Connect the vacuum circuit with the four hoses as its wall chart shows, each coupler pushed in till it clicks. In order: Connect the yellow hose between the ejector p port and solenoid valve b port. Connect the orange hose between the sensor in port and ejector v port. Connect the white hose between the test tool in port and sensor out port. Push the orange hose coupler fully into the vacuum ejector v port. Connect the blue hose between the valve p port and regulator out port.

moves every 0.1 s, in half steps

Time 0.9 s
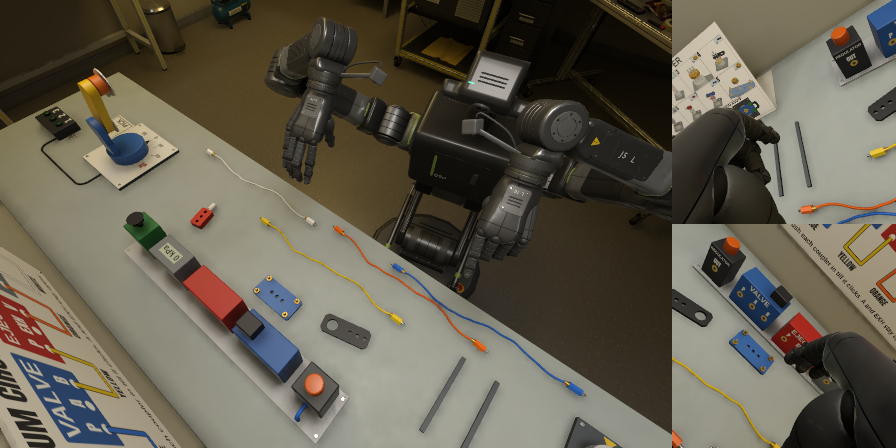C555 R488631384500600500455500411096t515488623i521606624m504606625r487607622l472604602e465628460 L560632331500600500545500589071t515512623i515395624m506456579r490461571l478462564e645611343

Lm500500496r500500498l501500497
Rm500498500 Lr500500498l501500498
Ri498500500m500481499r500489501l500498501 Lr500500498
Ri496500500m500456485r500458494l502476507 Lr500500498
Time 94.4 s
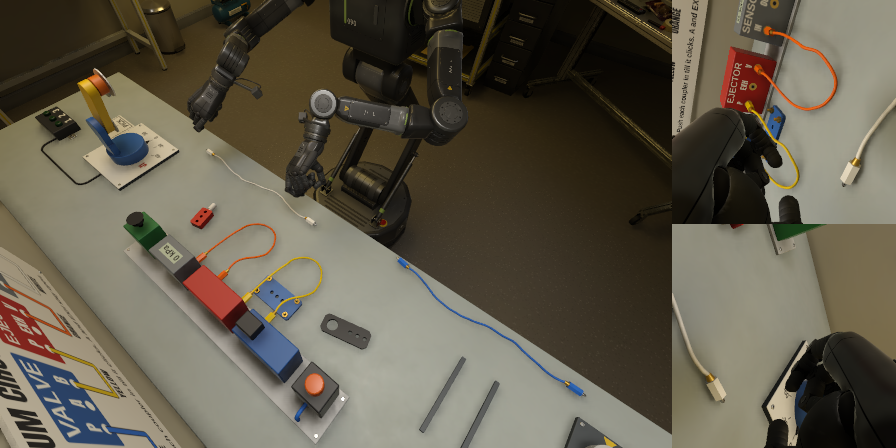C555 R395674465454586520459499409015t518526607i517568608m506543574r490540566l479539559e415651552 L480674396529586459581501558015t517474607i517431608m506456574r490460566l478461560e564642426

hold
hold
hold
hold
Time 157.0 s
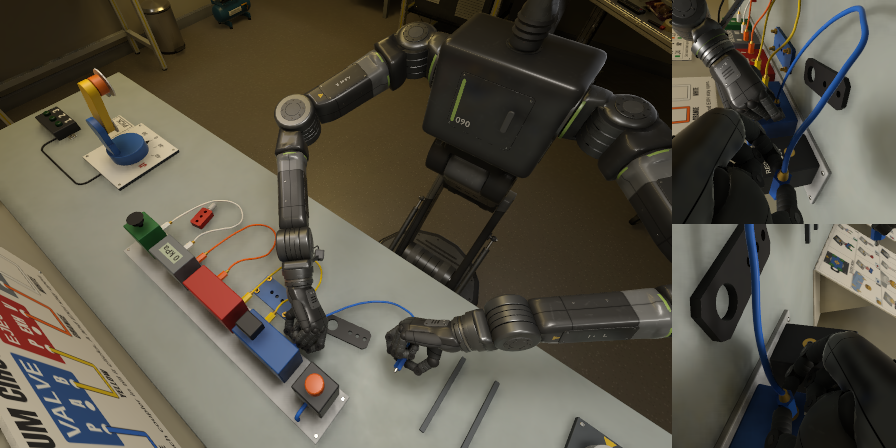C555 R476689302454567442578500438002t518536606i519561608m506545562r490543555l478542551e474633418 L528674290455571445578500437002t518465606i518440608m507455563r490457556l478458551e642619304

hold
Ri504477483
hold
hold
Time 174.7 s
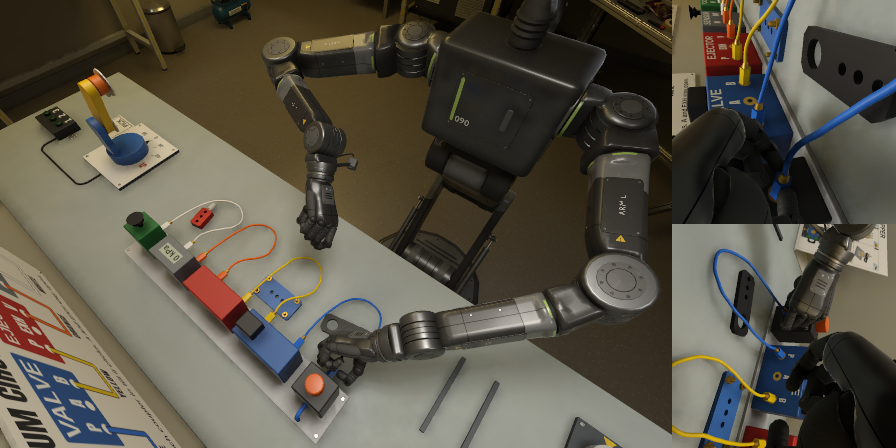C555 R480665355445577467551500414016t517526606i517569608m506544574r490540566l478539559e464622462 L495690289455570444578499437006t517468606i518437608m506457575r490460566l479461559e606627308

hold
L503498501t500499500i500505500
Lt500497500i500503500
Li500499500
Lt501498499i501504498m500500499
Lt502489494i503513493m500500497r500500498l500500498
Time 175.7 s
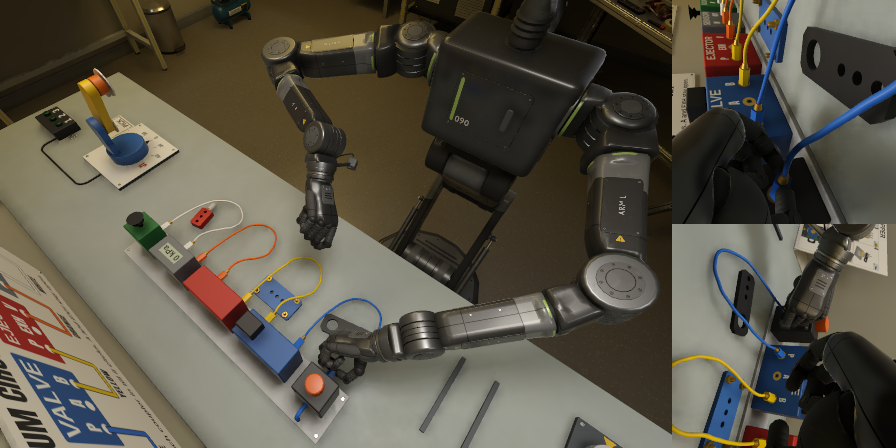C555 R480665355445577467551500414016t517526606i517569608m506544574r490540566l478539559e464622462 L495690289455570444578499437002t517466606i519441608m506457571r490460563l479461556e606627309

L501494493i505523483m500500497r500500497
L499494489m500500497r500500497l500500498
L497494486501500502500m500500497r500500497l500500498
L495494482
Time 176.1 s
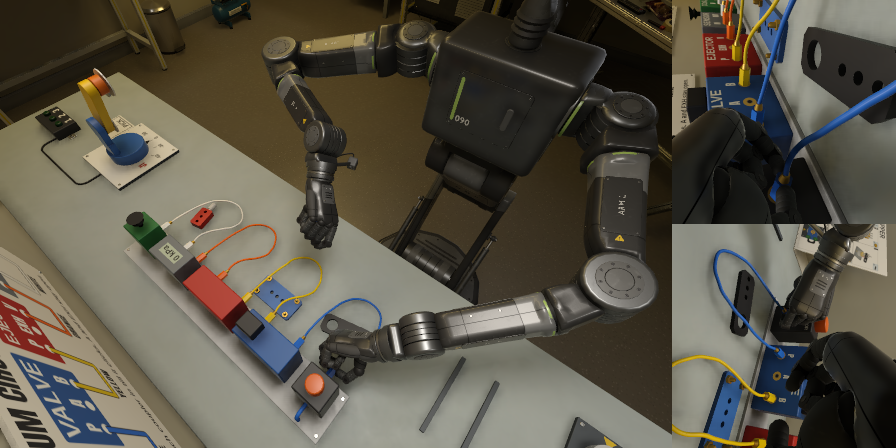C555 R480665355445577467551500414016t517526606i517569608m506544574r490540566l478539559e464622462 L495690289455570445577500437001t517466606i519441609m506456567r491460559l479460554e606628309

L495494478m500500497r500499498l500499498
L495494478
L497494477498498501500
Lm500499499r499499499l500499499
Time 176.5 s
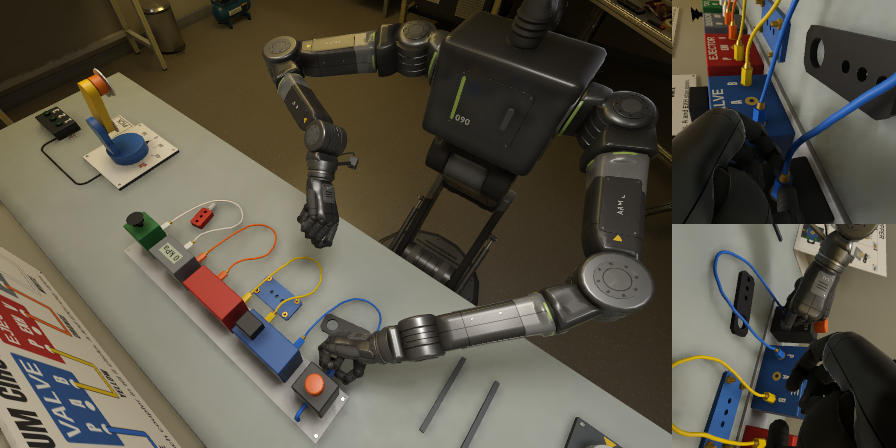C555 R481664356445577467551500414016t517526606i517569608m506544574r490540566l478539559e464622462 L494689288454570445577500436002t519466606i519441608m506456564r491459557l479459552e606629309

L497496477
hold
Lm500499499r500498499
hold
hold
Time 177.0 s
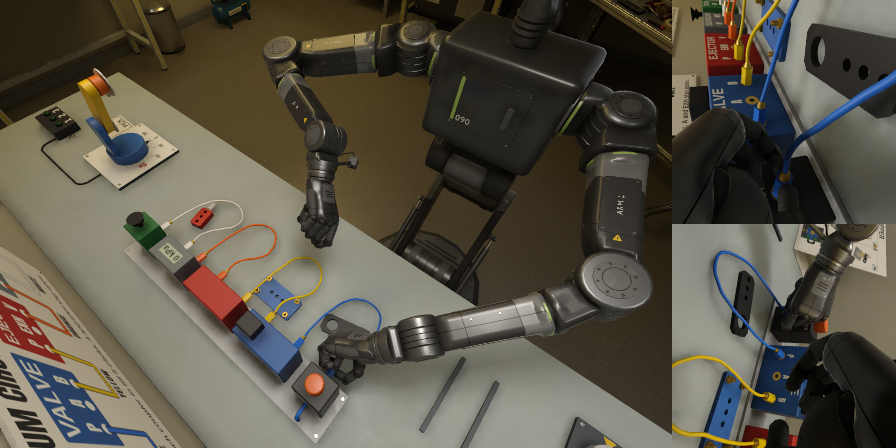C555 R481664356445577467551500414016t517526606i517569608m506544574r490540566l478539559e464622462 L494689288454570445577500436002t519466606i519441608m506455562r490457556l478459551e605629309

L501498484
L502500490
L504500495
L506502499
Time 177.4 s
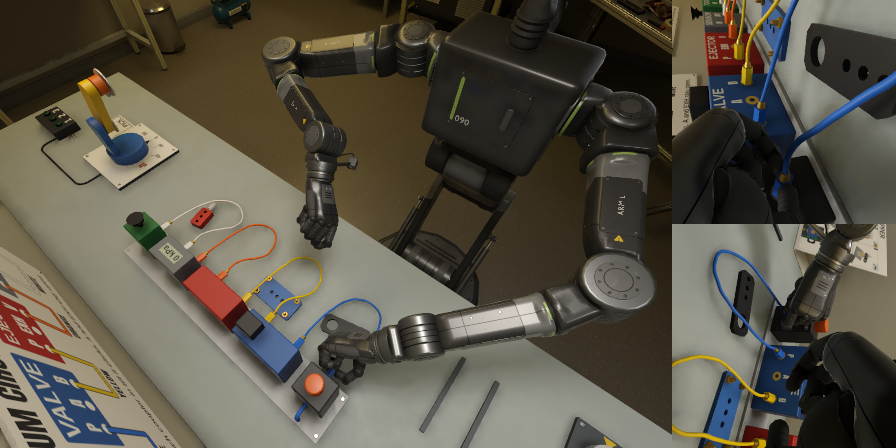C555 R480665355445577467551500414016t517526606i517569608m506544574r490540566l478539559e464622462 L494689288454570444577500436002t519466606i519441609m506455562r490457556l478459551e606628309

L506502499
hold
hold
L503498501500500500500
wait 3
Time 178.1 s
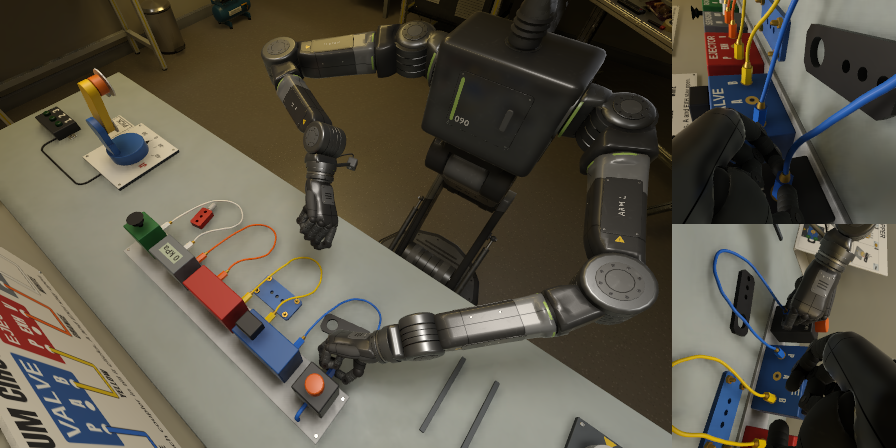C555 R480665355445577467551500414016t517526606i517569608m506544574r490540566l478539559e464622462 L494689288454570444577500436002t519466606i518441609m506455562r490457556l478459551e606628309

Lt502480488i505520486
L504498500t501491496i502509495
Lt500501500i501500500
L506500499i500499500
Lt500502500i499498500
L504500498t500503501i499498500
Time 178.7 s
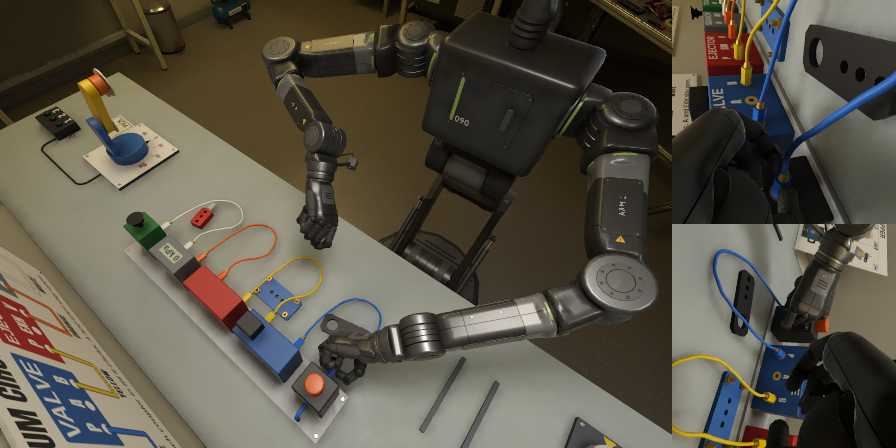C555 R480665355445577467551500414016t517526606i517569608m506544574r490540566l478539559e464622462 L495689288454570444577500436005t519467606i518439609m506455562r490457556l478459551e606628309

L502498499t500505500i499496499m500500501
Lt499508500i499490498m500501505r500501502l501502503
Lt499505500m500501506r500502506l500502505
Li500496499m500500506r500501504l500501504
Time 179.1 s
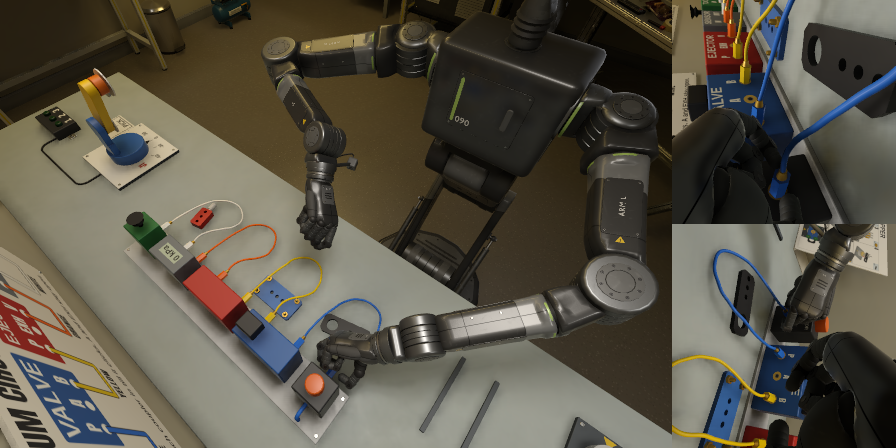C555 R480665355445577467551500414016t517526606i517569608m506544574r490540566l478539559e464622462 L495690288455570444577500437014t518473606i517432608m506456565r490458557l479460552e606628309

Lm500500506r500503504l500500502
Li500502500m500501505r500502504l500500502
Lm500501504
L503496501
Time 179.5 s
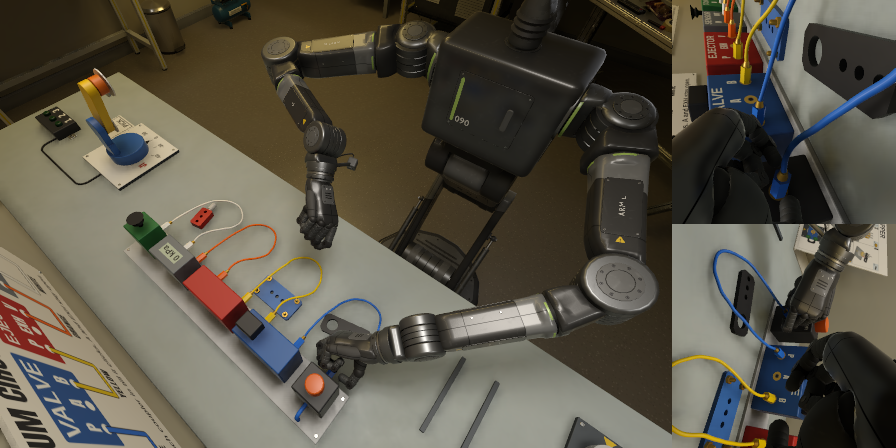C555 R480665355445577467551500414016t517526606i517569608m506544574r490540566l478539559e464622462 L495689288454570444577500437015t518475607i517431607m506457574r490461564l478461557e606628309

Lr500500502l501500502
L503496501r500499501
L503494501r500499501
L505480504r500499501l500500501
L508460507
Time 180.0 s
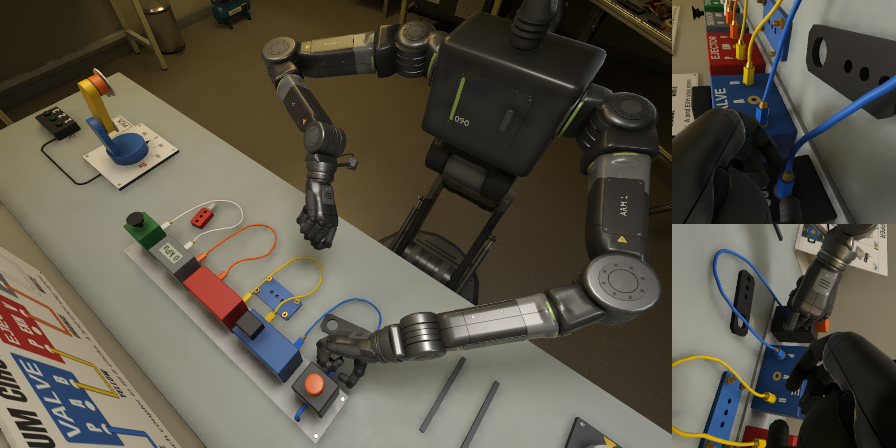C555 R480665355445577467551500414016t517526606i517569608m506544574r490540566l478539559e464622462 L495687289454569444577500437015t518474607i517432607m506457574r490460566l479461559e607627308

L530442514500498500500
L555434523502494499500
L579438531504490498500
L593448535505488497500
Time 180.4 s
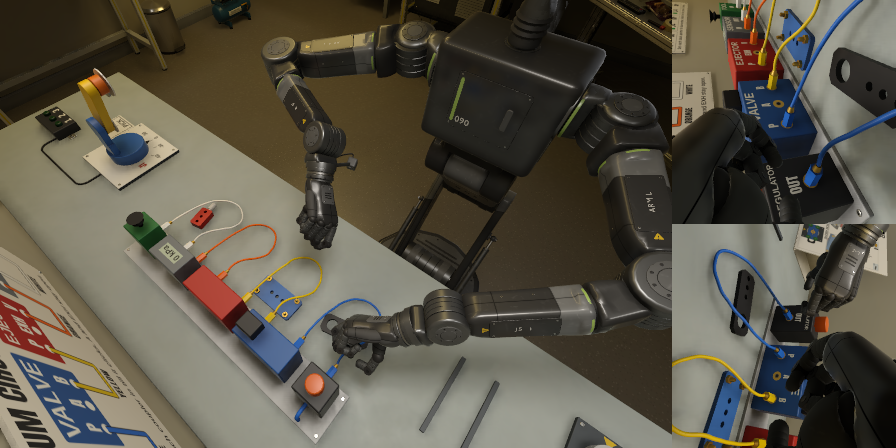C555 R480665355445577467551500414016t517526606i517569608m506544574r490540566l478539559e464622462 L503677292457570443579500439015t518474607i517432607m506457574r490460566l479461559e617620305

L601458533505488497500
L601460533505488497500
L601462533505486497500
L599462534505486497500
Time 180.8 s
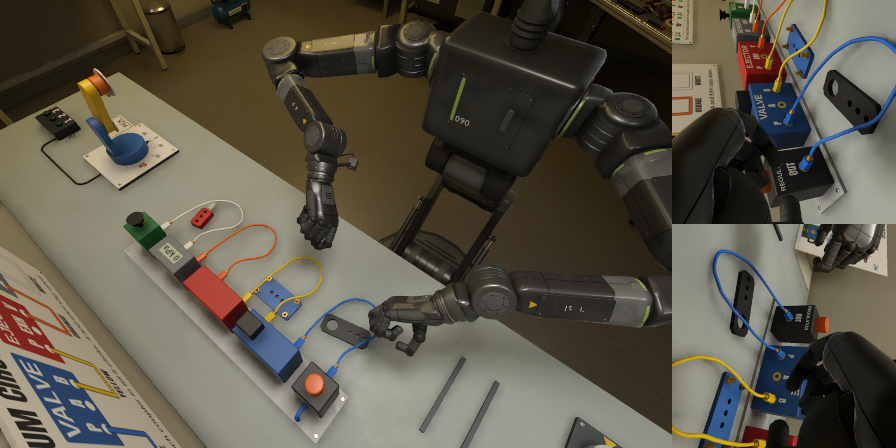C555 R480665355445577467551500414016t517526606i517569608m506544574r490540566l478539559e464622462 L524669299463573442585501447015t518474607i517432607m506457574r490460566l479461559e636619303

L587468529504488495500
L568474523503492496500
L540484515
L518494509502498499500
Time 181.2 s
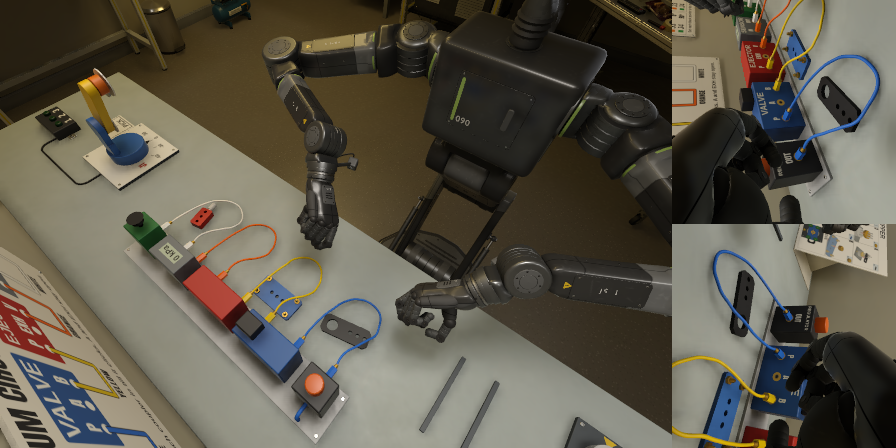C555 R480665355445577467551500414016t517526606i517569608m506544574r490540566l478539559e464622462 L536665303467574442587500451015t518474607i517432607m506457574r490460566l479461559e648618305

L504498503
hold
hold
hold
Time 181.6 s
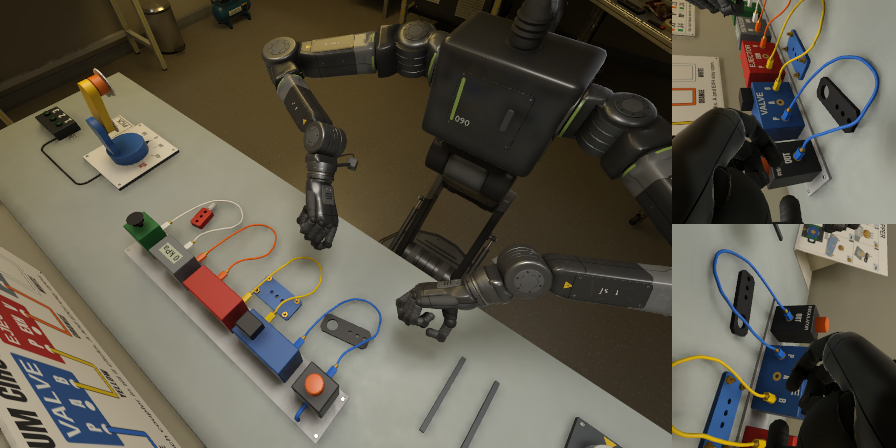C555 R480665355445577467551500414016t517526606i517569608m506544574r490540566l478539559e464622462 L536665303467574442587500451015t518474607i517432607m506457574r490460566l479461559e648618305

hold
hold
hold
hold
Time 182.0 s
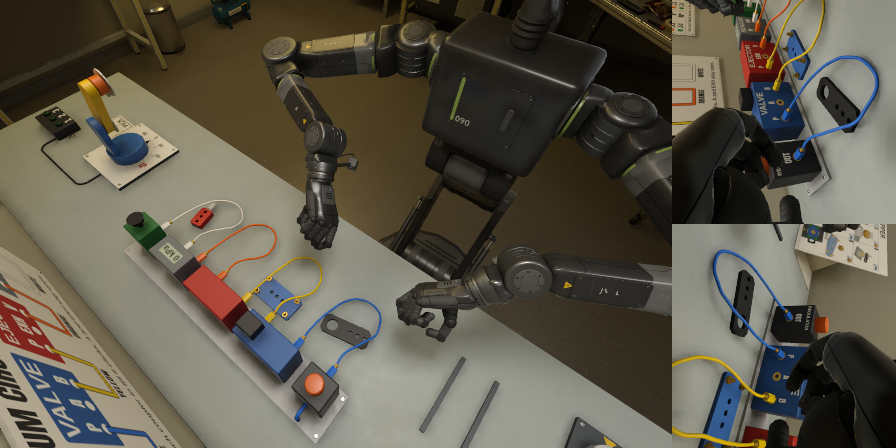C555 R480665355445577467551500414016t517526606i517569608m506544574r490540566l478539559e464622462 L536665303467574442587500451015t518474607i517432607m506457574r490460566l479461559e648618305

hold
hold
hold
hold
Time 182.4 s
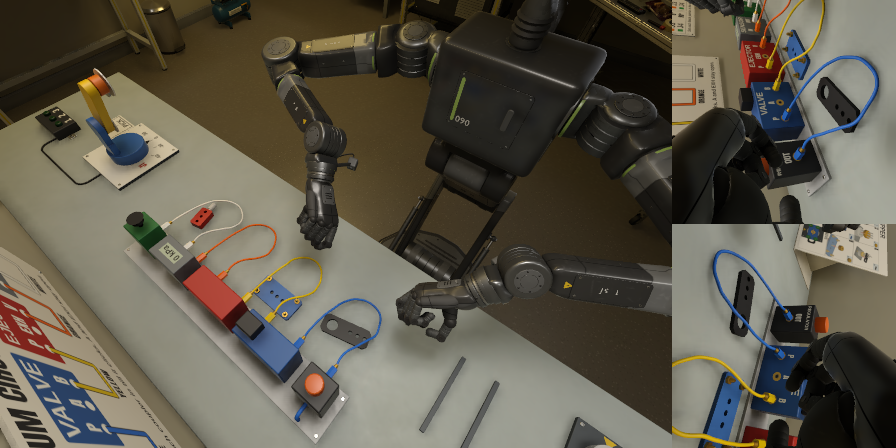C555 R480665355445577467551500414016t517526606i517569608m506544574r490540566l478539559e464622462 L536665303467574442587500451015t518474607i517432607m506457574r490460566l479461559e648618305

done
